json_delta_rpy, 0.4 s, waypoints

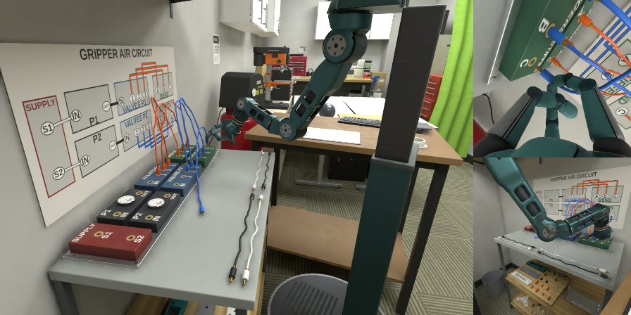R 662 -28 956, 83 36 -43, 36 24 90, 15, tips 0 29 105, 10 6 150, -6 4 149. Base. Camera -162 966 1350, 52 -78 -36, -83 -56 0

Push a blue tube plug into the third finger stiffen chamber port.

{"arm": {"position": {"x": 0.0, "y": 0.0, "z": -4.0}, "rotation": {"roll": 1.5, "pitch": -2.2, "yaw": 0.3}, "grip": 0.09, "thumb": {"thumb_x": 0.0, "thumb_y": -0.1, "thumb_z": 0.6}, "index": {"index_x": -13.7, "index_y": -7.5, "index_z": -9.2}, "middle": {"middle_x": 16.9, "middle_y": -9.9, "middle_z": -13.7}}}
